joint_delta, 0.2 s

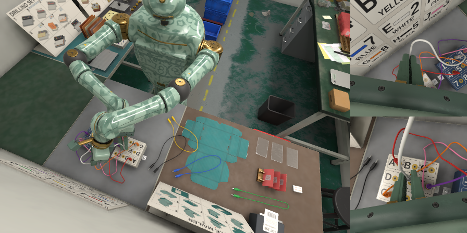R joints 104 17 -102 89 -138 65 -137, 629 11 108, 56 26 -78, 42 -91 0, 10. L joints 110 -6 -90 32 -113 74 -31, 743 -25 229, 51 -25 -82, -70 -67 -23, 2. Torso joints 258. Base. Camera 761 273 875, -44 -11 -89, -36 93 6

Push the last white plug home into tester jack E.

R491500493510474497523490 L500500500501500500500498 B500500500
